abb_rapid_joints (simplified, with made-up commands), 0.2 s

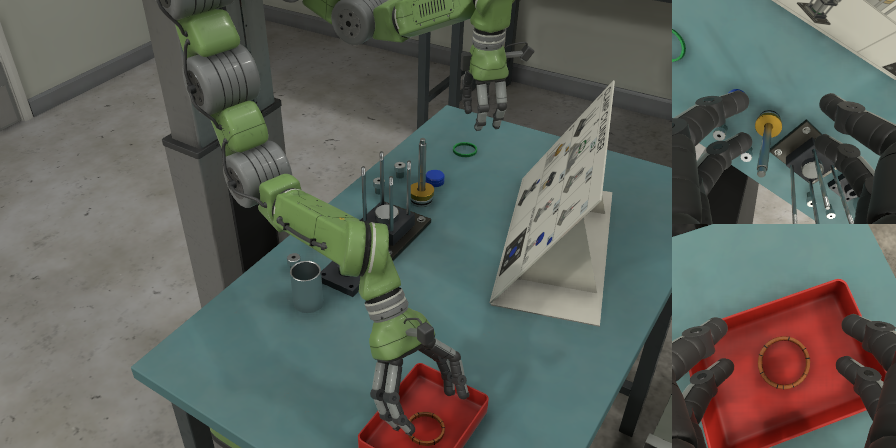R joints 18 17 1 83 158 77 -111, 643 -383 71, 56 -19 -80, -32 -95 0, 86, tips 19 -50 147, 18 52 147, -18 51 146, -18 -51 147. L joints 0 -41 96 61 112 158 -114, 421 195 216, 0 0 -100, 70 -72 0, 52, tips 18 34 146, 18 -34 147, -18 -34 146, -18 34 146. Torso joints 830. Base. Camera 972 -986 935, -49 62 -61, 81 59 -5
T_ROB_R: MoveAbsJ [18.2,16.9,1.4,83.4,158.3,76.9,-111.3], v10, fine, tool0;
T_ROB_R: g_MoveTo 85.6;
T_ROB_R: Set_thumb [18.6,-50.0,146.7];
T_ROB_R: Set_index [18.4,51.6,147.0];
T_ROB_R: Set_middle [-18.4,51.2,146.4];
T_ROB_R: Set_ring [-18.4,-50.9,146.9];
T_ROB_L: MoveAbsJ [-0.2,-40.5,96.3,60.6,111.6,157.8,-114.2], v10, fine, tool0;
T_ROB_L: g_MoveTo 52.4;
T_ROB_L: Set_thumb [18.3,34.0,146.5];
T_ROB_L: Set_index [18.4,-34.4,146.9];
T_ROB_L: Set_middle [-18.4,-34.2,146.5];
T_ROB_L: Set_ring [-18.4,34.3,146.3];
Set_torso [830.5];
Set_base [0.0,0.0,0.0];

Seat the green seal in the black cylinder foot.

T_ROB_R: MoveAbsJ [16.1,19.4,5.3,83.5,148.8,96.3,-113.7], v200, fine, tool0;
T_ROB_R: g_MoveTo 77.2;
T_ROB_R: Set_thumb [18.6,-45.7,146.7];
T_ROB_R: Set_index [18.4,47.6,147.0];
T_ROB_R: Set_middle [-18.4,46.6,146.4];
T_ROB_R: Set_ring [-18.4,-47.2,146.9];
T_ROB_L: MoveAbsJ [-0.1,-40.6,96.4,60.7,111.6,157.8,-114.2], v10, fine, tool0;
T_ROB_L: g_MoveTo 52.7;
T_ROB_L: Set_thumb [18.3,34.1,146.5];
T_ROB_L: Set_index [18.4,-34.7,146.9];
T_ROB_L: Set_middle [-18.4,-34.6,146.5];
T_ROB_L: Set_ring [-18.4,34.6,146.3];
Set_base [0.1,0.0,0.0];
